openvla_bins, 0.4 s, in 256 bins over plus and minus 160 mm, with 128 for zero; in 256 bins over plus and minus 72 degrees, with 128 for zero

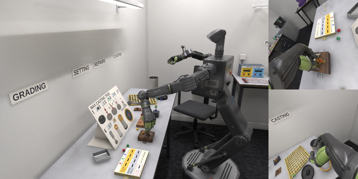R 352 -257 1908, -67 71 -22, -53 -25 81, 8, tips 18 30 106, 18 64 107, 6 43 74, -10 40 66, -21 39 59. L 80 260 1217, 4 95 31, -24 -29 93, 5, tips 15 -36 124, 24 -58 126, 6 -52 125, -10 -42 60, -22 -40 55. Base. Camera 697, -3 -95 -32

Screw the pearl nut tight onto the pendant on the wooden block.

129 128 127 128 128 128 22 128 128 128 128 128 128 128 128 128 128 128 128 128 128 128 129 129 129 132 209 154 0 129 125 127 128 130 127 128 129 127 128 127 126 128 127 126 128 128 128
